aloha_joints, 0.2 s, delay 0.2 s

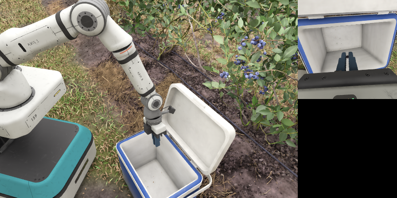R joints -13 61 96 -31 19 -3, 626 94 357, 14 -14 -98, 70 -69 20, 7. Torso joints 171. Camera 741 -485 1119, -19 74 -65, 97 25 0
[-0.231, 1.066, 1.671, -0.541, 0.339, -0.054, 0.06, 0.171]

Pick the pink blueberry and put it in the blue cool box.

[-0.229, 1.084, 1.658, -0.546, 0.339, -0.032, 0.07, 0.171]
